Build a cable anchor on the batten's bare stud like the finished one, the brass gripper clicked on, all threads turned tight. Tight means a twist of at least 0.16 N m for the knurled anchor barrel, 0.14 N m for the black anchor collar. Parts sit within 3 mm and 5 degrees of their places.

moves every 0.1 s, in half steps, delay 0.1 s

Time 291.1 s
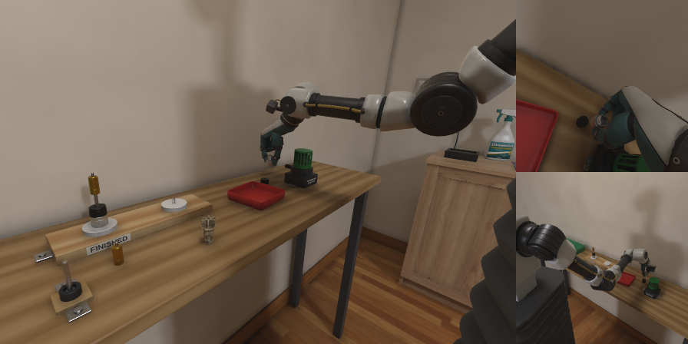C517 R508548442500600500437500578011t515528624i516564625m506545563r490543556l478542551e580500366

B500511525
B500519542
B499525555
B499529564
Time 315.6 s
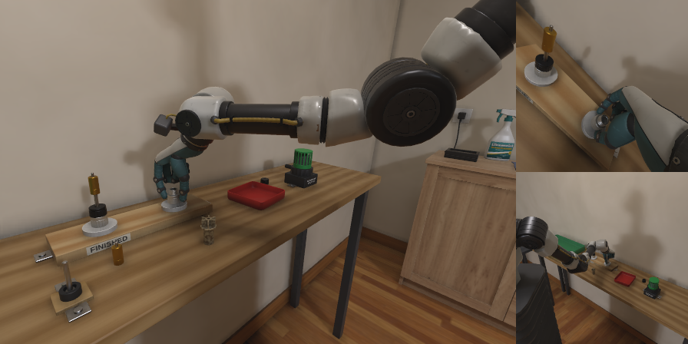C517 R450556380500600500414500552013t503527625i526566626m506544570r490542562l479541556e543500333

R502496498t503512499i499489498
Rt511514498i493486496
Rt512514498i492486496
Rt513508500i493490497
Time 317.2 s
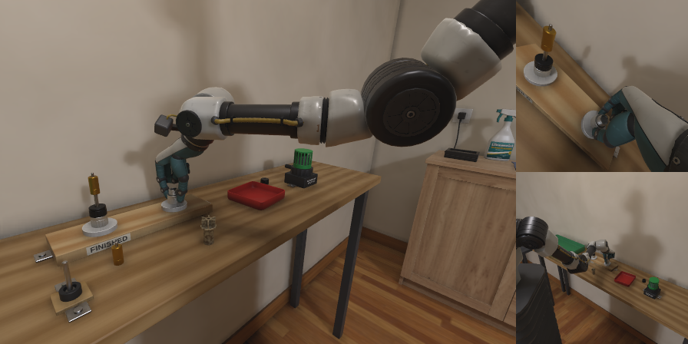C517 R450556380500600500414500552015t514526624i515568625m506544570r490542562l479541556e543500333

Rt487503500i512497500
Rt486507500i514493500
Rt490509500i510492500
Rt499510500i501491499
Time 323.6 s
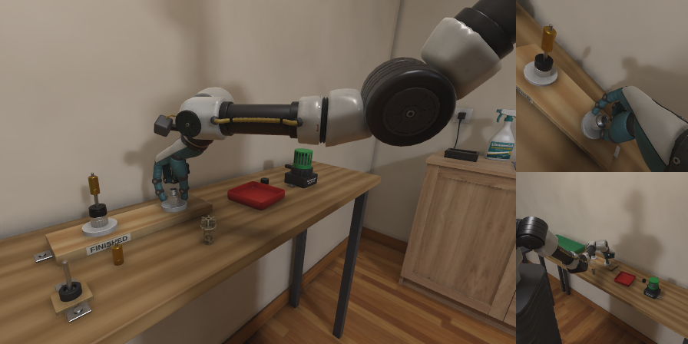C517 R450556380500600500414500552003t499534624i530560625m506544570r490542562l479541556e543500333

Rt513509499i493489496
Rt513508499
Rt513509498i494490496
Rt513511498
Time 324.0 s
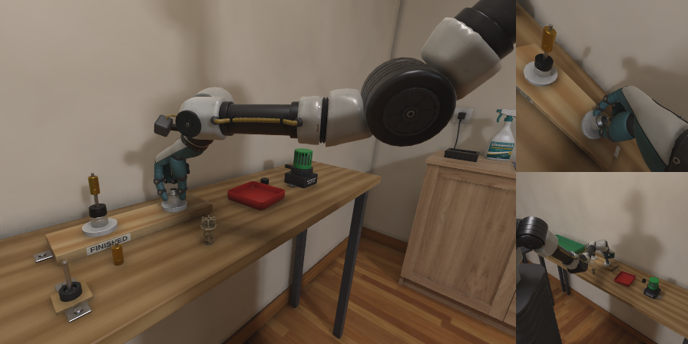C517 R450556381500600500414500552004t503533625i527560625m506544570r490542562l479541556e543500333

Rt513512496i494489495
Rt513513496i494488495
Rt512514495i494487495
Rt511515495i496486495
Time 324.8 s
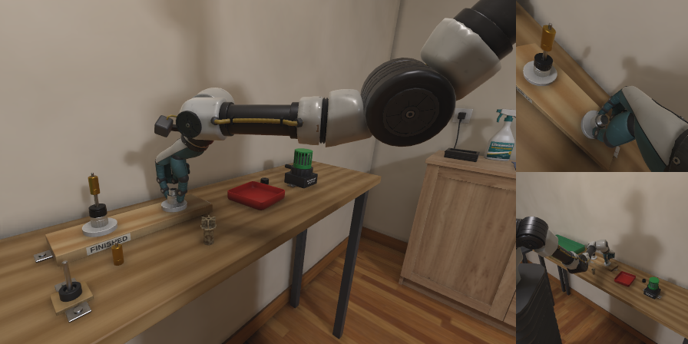C517 R450556381500600500414500552012t513528625i515566626m506544570r490542562l479541556e543500333

Rt497497500i503503500
Rt491500500i509500500
Rt486505500i513495500
Rt486508500i513492500
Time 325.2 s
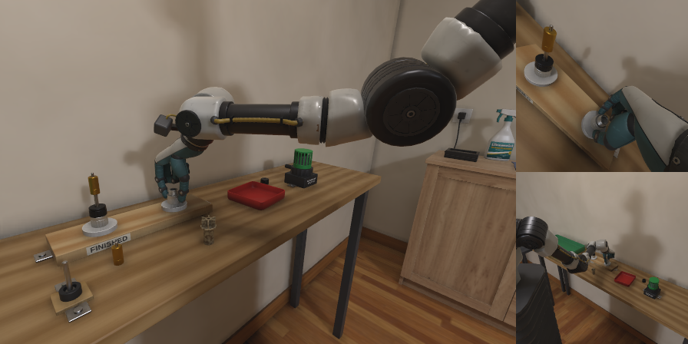C517 R450556380500600500414500552016t508525624i521569626m506544570r490542562l479541556e543500333

R502496498t493509500i506492499
Rt503512499i499489498
Rt511515498i493486496
Rt512514498i493486496
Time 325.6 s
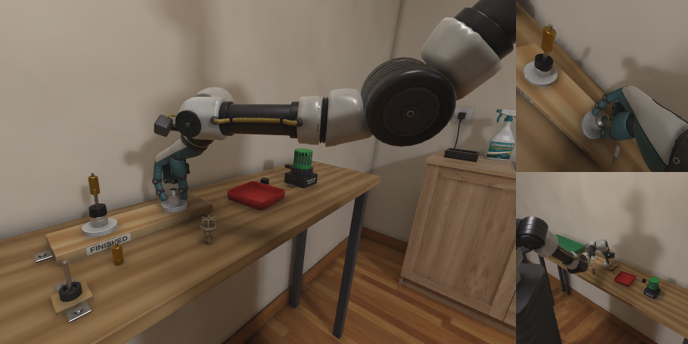C517 R450556381500600500414500552001t499535624i530559625m506544570r490542562l479541556e543500333

Rt514508499i494489496
Ri494490496
Rt514509498i493489495
Rt513510497i493489495
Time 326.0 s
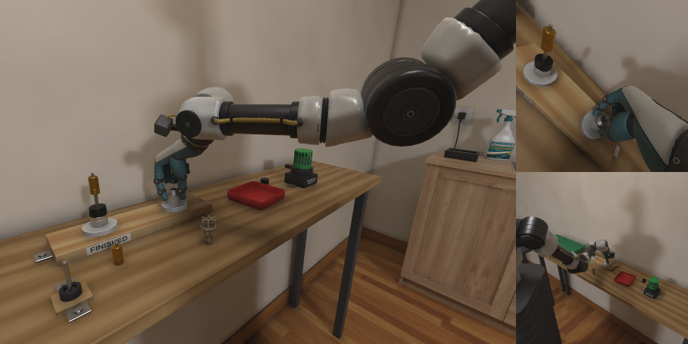C517 R450556381500600500414500552004t503534625i527560626m506544570r490542562l479541556e543500333

Rt513512496i494488495
Rt513513496i495487495
Rt512515495i495486495
hold
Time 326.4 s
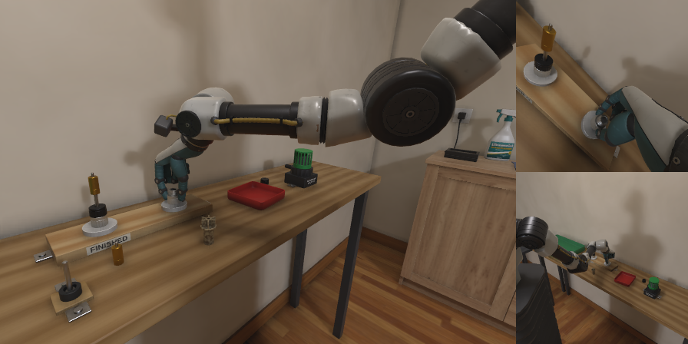C517 R450556381500600500414500552009t509530625i520564626m506544570r490542562l479541556e543500333

Rt509516495
Rt502498500i499502500
Rt500495500i500505500
Rt498496500i502505500
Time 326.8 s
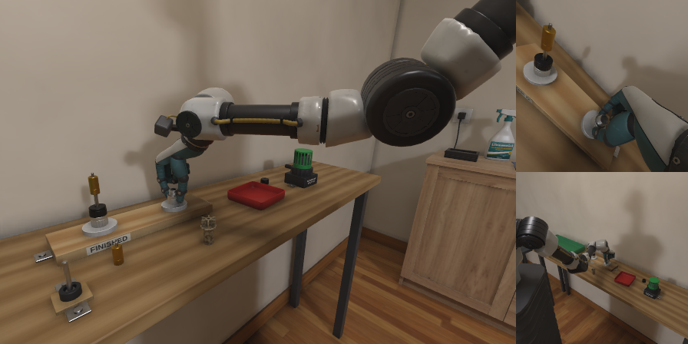C517 R450556381500600500414500552014t514527625i515567626m507544570r490542562l479541556e543500333

Rt493498500i507502500
Rt487503500i512497500
Rt485507500i513493500
Rt490509499i509492499
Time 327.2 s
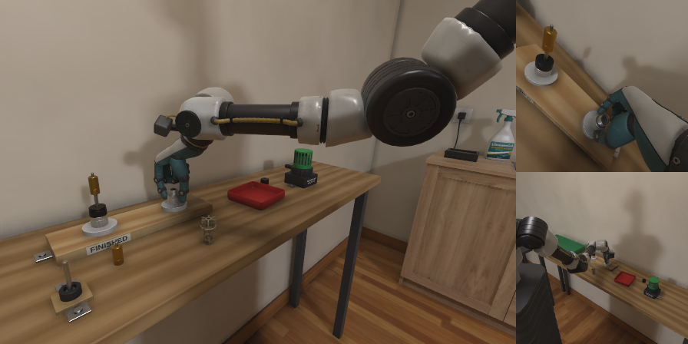C517 R450556380500600500414500552013t502527625i527566626m506544570r490542562l479541556e543500333

Rt499511499i501490499
Rt508514498i495487497
Rt512514498i492485496
Rt514509499i494489496
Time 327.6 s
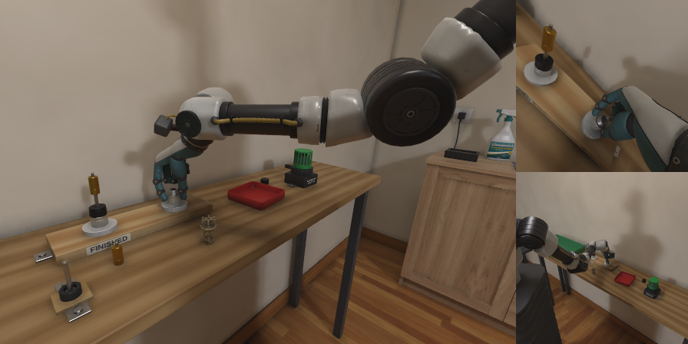C517 R450556380500600500414500552001t500536624i529559625m506544570r490542562l479541556e543500333

Ri494490496
hold
Rt513510497i493489495
Rt513512496
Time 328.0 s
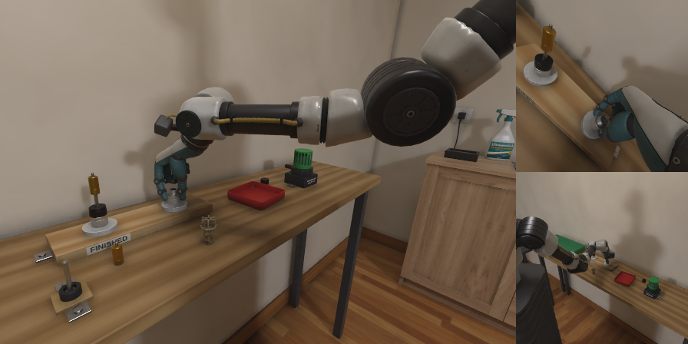C517 R450556381500600500414500552005t503533625i526561626m506544570r490542562l479541556e543500333

Rt513513496i493487495
Rt512514495i495486495
Rt511515495i496486495
hold
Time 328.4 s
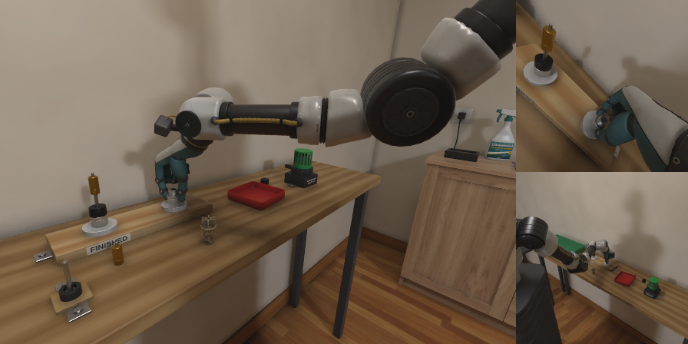C517 R450556381500600500414500552010t511529625i518564626m506544570r490542562l479541556e543500333

Rt502499500i498501500
Rt500496500i499504500
Rt499496500i500505500
Rt496498499i505503499
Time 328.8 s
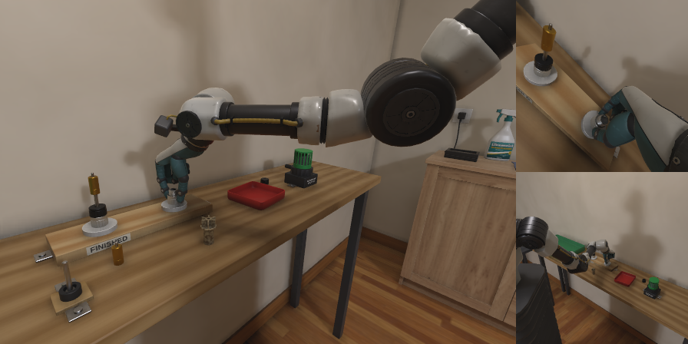C517 R450556380500600500414500552015t514526625i515568626m507544570r490542562l479541556e543500333

Rt490501500i511499500
Rt486506500i514494500
Rt487508500i512492500
Rt495509499i505491499
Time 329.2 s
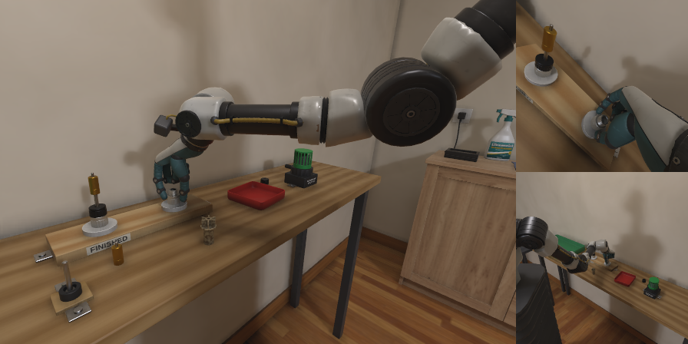C517 R450556380500600500414500552010t500529625i530564626m506544570r490542562l479541556e543500333

R502496498t505512499i497489498
Rt511514498i492486496
Rt514509500
Rt513509499i494490496
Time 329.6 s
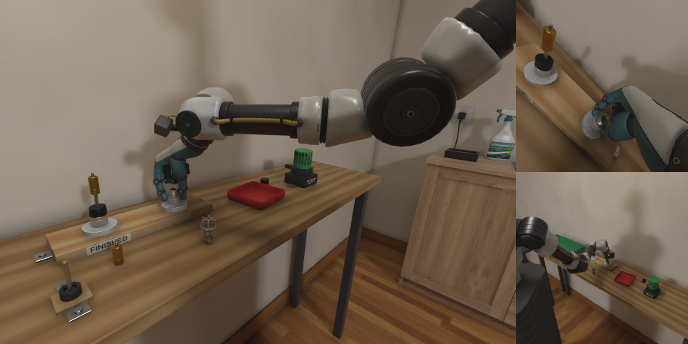C517 R450556380500600500414500552001t501535624i528559625m506544570r490542562l479541556e543500333

Rt513509499i494490496
Rt513510497i494489495
Rt513511497i494489495
Rt513512496i494488495
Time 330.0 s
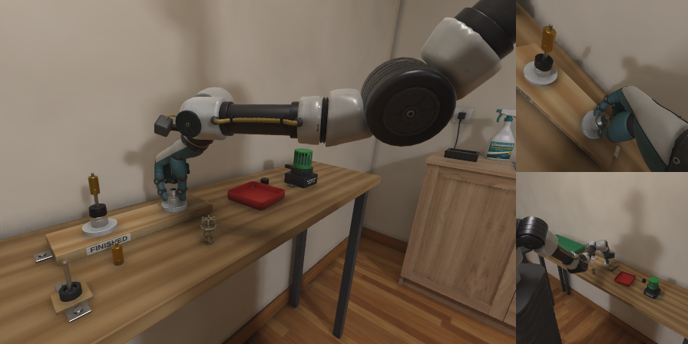C517 R450556381500600500414500552007t506531625i525562626m506544570r490542562l479541556e543500333

Rt512514495i494487495
Rt512515495i495486495
Ri497486495
Rt503500500i497501500
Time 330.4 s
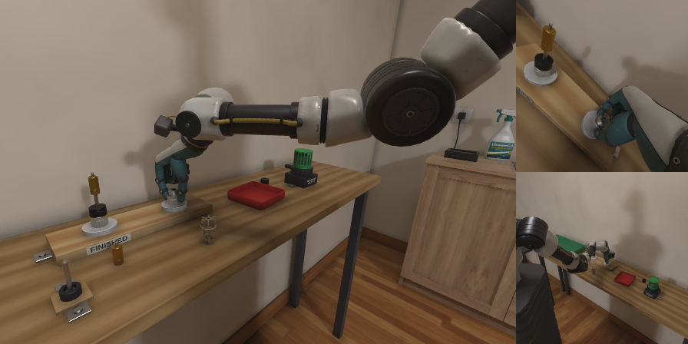C517 R450556381500600500414500552010t513529625i517564625m506544570r490542562l479541556e543500333

Rt501497500i498503500
Rt500496500i499505500
Rt498497499i502503499
Rt492500500i508500500
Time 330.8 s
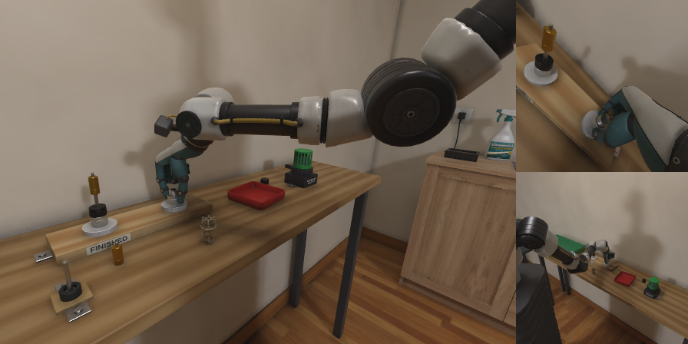C517 R450556380500600500414500552016t514526625i515568626m506544570r490542562l479541556e543500333

Rt487504500i513496500
Rt485507500i513493500
Rt491509500i508492500
Rt501511499i500490498
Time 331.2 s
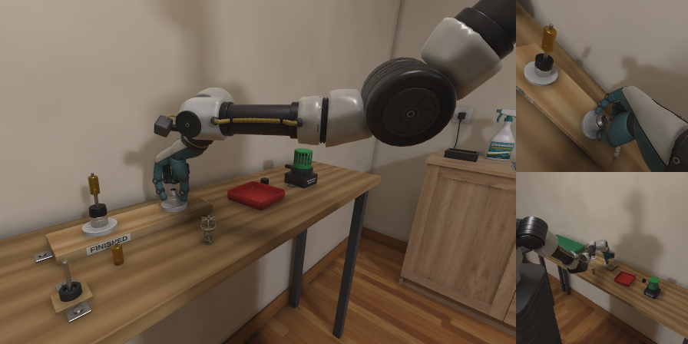C517 R450556380500600500414500552010t499529625i530564625m506544570r490542562l479541556e543500333

Rt510514499i494486497
Rt512514497i492485495
Rt513509499i493489497
Rt513509499i494490496
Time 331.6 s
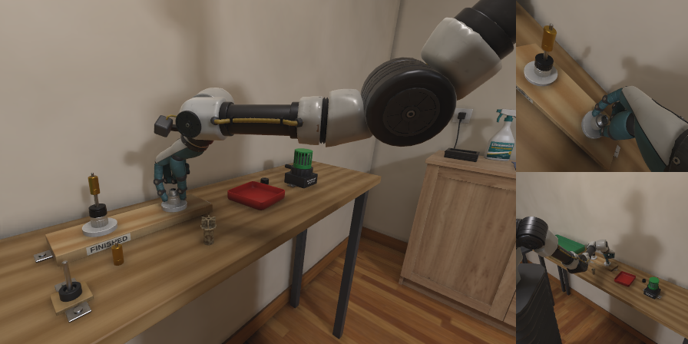C517 R450556380500600500414500552001t500535624i528558625m506544570r490542562l479541556e543500333

Rt514509498i494490495
Rt513511497i494489495
Rt513512496i493488495
Rt512513496i494487495
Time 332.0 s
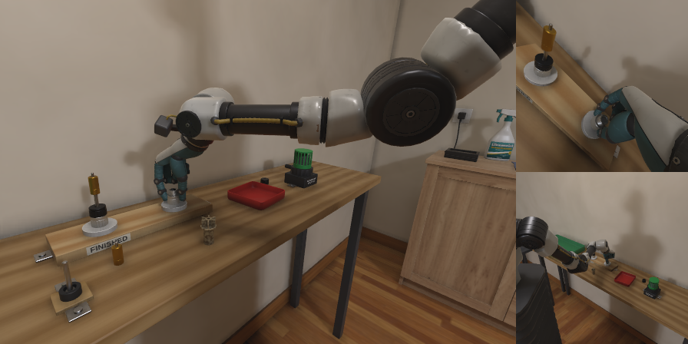C517 R450556381500600500414500552007t506531625i524562626m506544570r490542562l479541556e543500333

Rt511515495i495486495
Rt510516495i497486495
hold
Rt501499499i498502500
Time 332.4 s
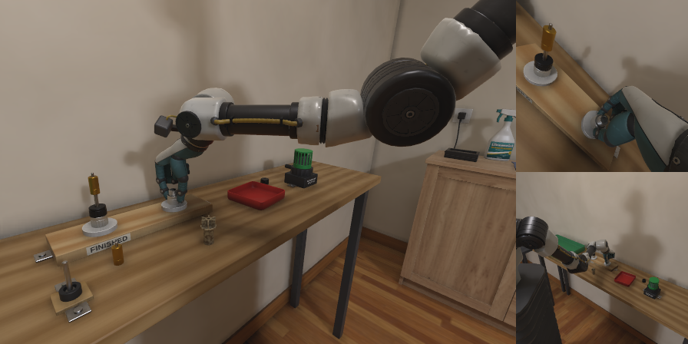C517 R450556381500600500414500552010t514529625i516564625m506544570r490542562l479541556e543500333

Rt500496499i500505500
Rt498496499
Rt494498500i506502500
Rt488502500i511498500
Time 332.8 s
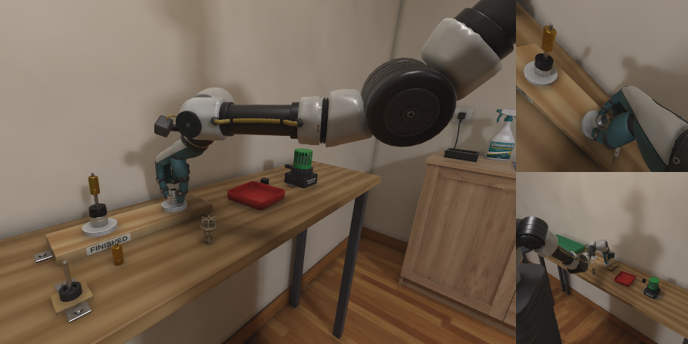C517 R450556380500600500414500552016t514526624i516569625m507544570r490542562l479541556e543500333

Rt485506500i514494500
Rt489508500i511492500
Rt497510500i503491499
R502496498t507513499i496488497
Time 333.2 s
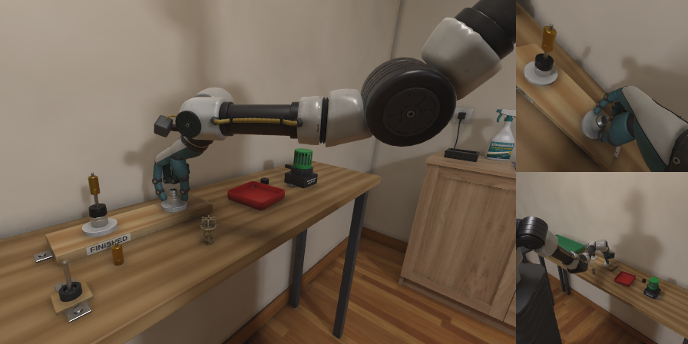C517 R450556380500600500414500552008t498531624i531563626m506544570r490542562l479541556e543500333

Rt511515498i492485495
Rt514509499i494489496
hold
Ri494490496
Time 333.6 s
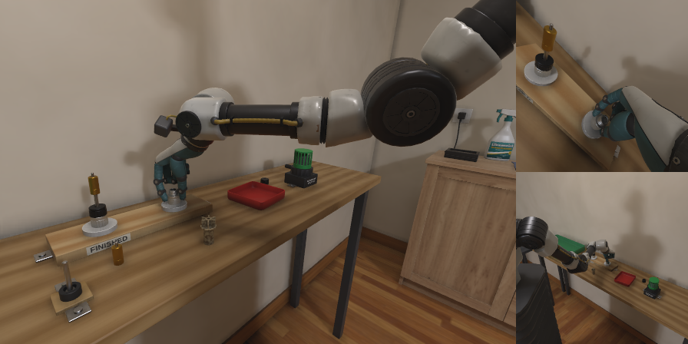C517 R450556380500600500414500552002t501535624i528559625m506544570r490542562l479541556e543500333

Rt513510498i493489496
Rt513511496i493489495
Rt513513496i494488495
Rt513514495i495487495
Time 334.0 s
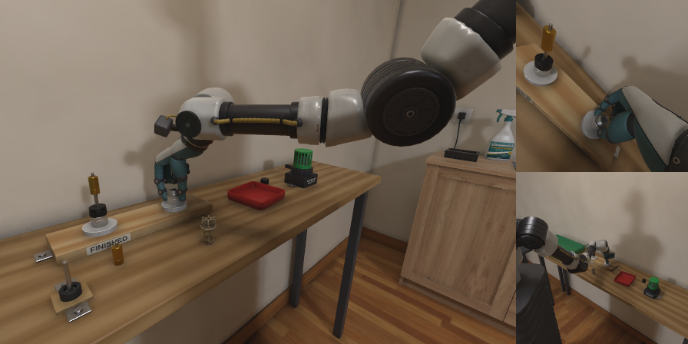C517 R450556381500600500414500552008t506531625i523563626m506544570r490542562l479541556e543500333

Ri495486495
Rt510516495
Rt502499500i497501500
Rt500497499i499504500
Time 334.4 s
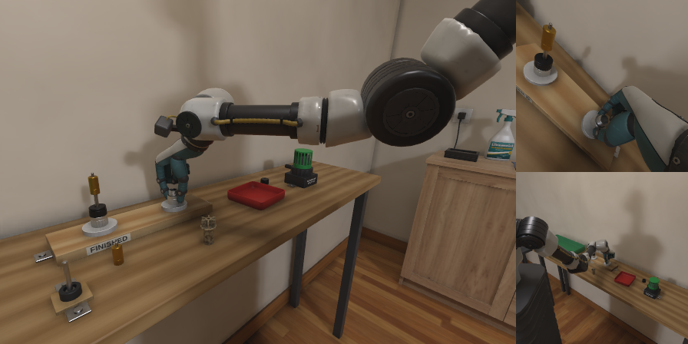C517 R450556381500600500414500552011t515529625i515564625m507544570r490542562l479541556e543500333

Rt499495499i500505500
Rt497497500i504503500
Rt491500500i510500500
Rt486505500i514495500
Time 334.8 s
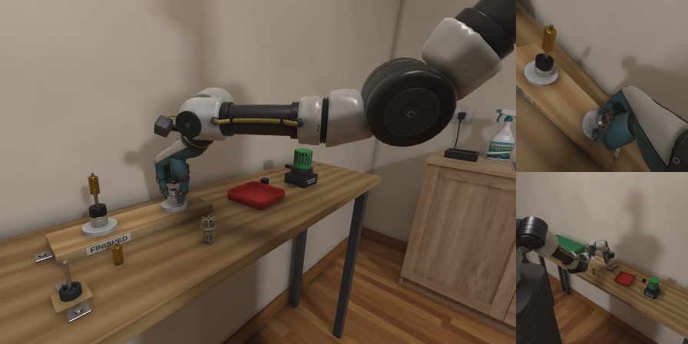C517 R450556380500600500414500552017t512524624i517569626m506544570r490542562l479541556e543500333

Rt486508500i513492500
Rt493509500i506491499
Rt503512499i498489498
Rt511515498i493486496
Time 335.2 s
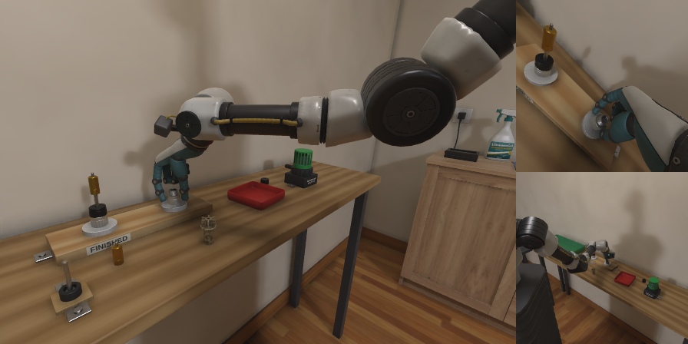C517 R450556380500600500414500552005t498533625i531561625m506544570r490542562l479541556e543500333

Rt512514498i492486496
Rt513508499i494490496
Rt514508499i494490496
Rt514509498i494490495
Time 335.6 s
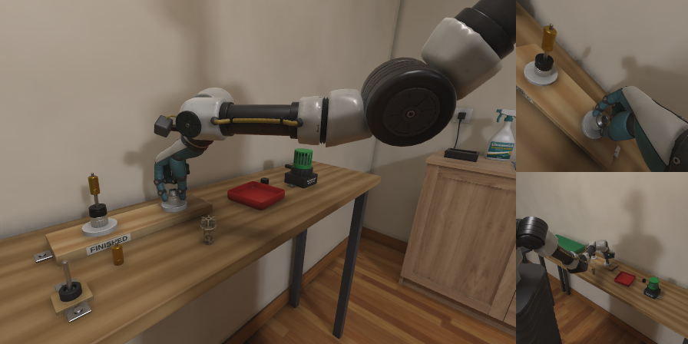C517 R450556380500600500414500552003t502534625i527559626m506544570r490542562l479541556e543500333

Rt513511497i493489495
Rt513512496
Rt512514495i494487495
Rt511515495
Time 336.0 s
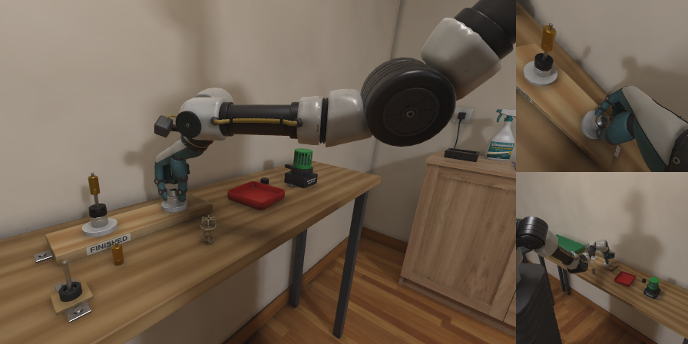C517 R450556381500600500414500552009t508530625i522563626m506544570r490542562l479541556e543500333

Rt510516495i497486495
hold
Rt502498500i498503500
Rt500495499i499505500
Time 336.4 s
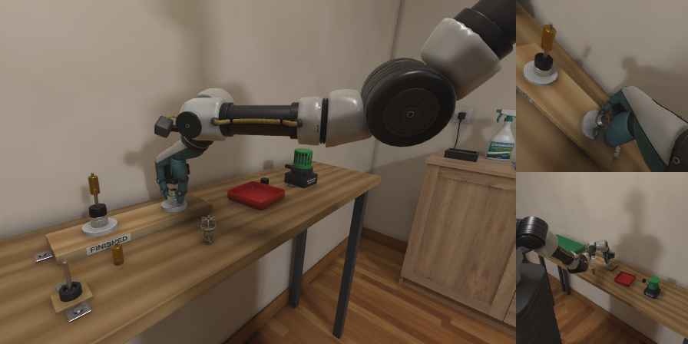C517 R450557381500600500414500552010t514529625i516565625m506544570r490542562l479541556e543500333

Rt498496500i501504500
Rt493498500i506501500
Rt488503500i512497500
Rt486507500i514493500
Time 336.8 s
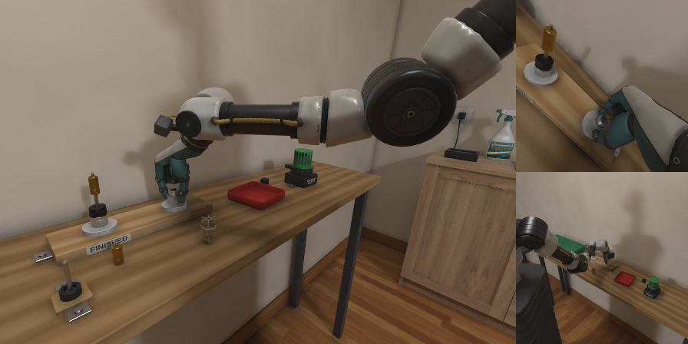C517 R450556380500600500414500552017t510525625i519569626m506544570r490542562l479541556e543500333

Rt490509500i510492500
Rt499510500i502491499
Rt508514499i494487497
Rt512515498i492485495
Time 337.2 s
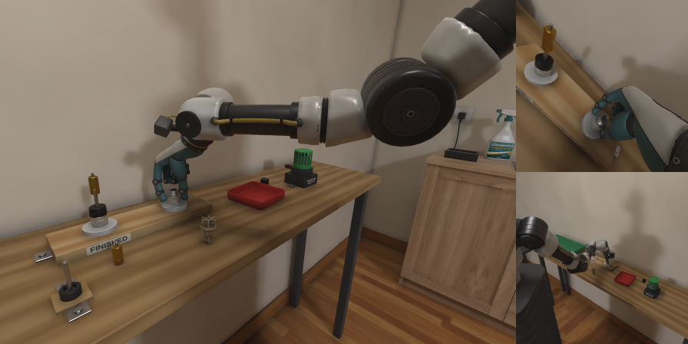C517 R450556380500600500414500552003t499534625i530559625m506544570r490542562l479541556e543500333

Rt513509499i493489496
Ri494490496
Rt513509498
Rt513511497i494489495
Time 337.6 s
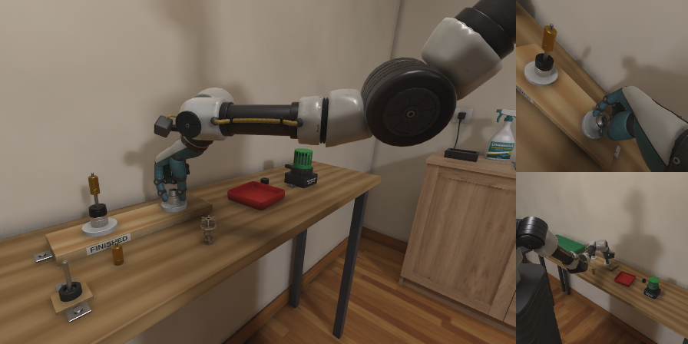C517 R450556380500600500414500552004t503533625i527560626m506544570r490542562l479541556e543500333

R502496498t513512496i493489495
Rt513513496
Rt512514495i495487495
Rt510516495i496486495
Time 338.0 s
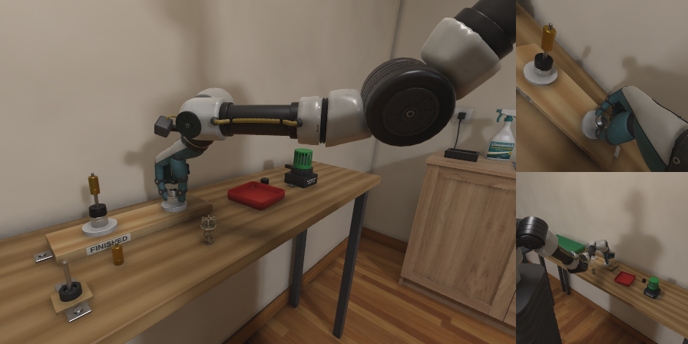C517 R450556381500600500414500552009t510530625i521563626m506544570r490542562l479541556e543500333

hold
Rt502499499i497502499
Rt500496499i499504500
Rt499496499i500505500
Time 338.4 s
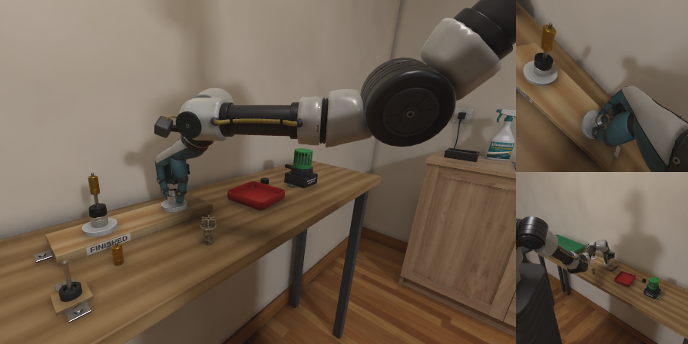C517 R450557381500600500414500552012t515528625i515566625m507544570r490542562l479541556e543500333

Rt495498500i504503500
Rt489501500i510499500
Rt485506500i514494500
Rt487508500i512492500
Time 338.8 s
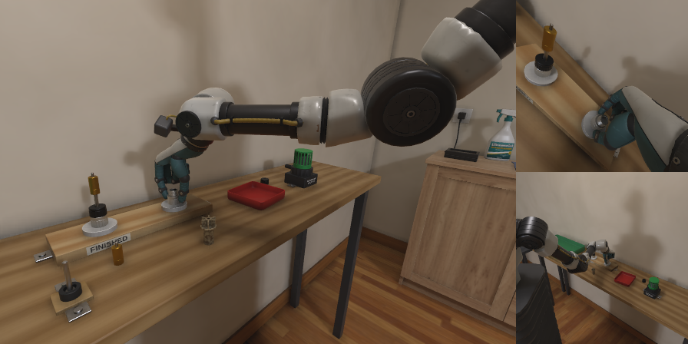C517 R450556380500600500414500552016t507526624i522568625m506544570r490542562l479541556e543500333

Rt495509500i505491499
Rt505512500i497489498
Rt512515498i493486496
Rt514510499i493489497
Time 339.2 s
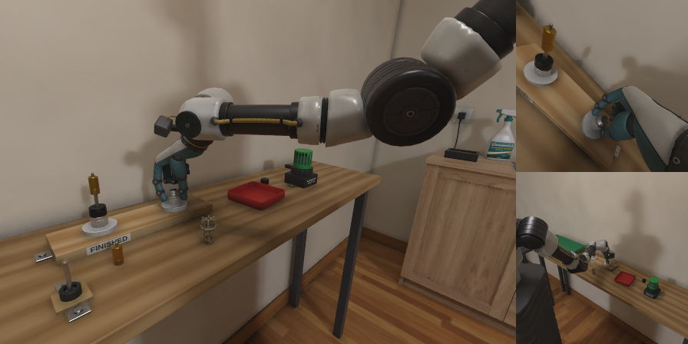C517 R450556380500600500414500552001t500535625i529559625m506544570r490542562l479541556e543500333

hold
Rt513509499
Rt513510497i494489495
Ri493488495
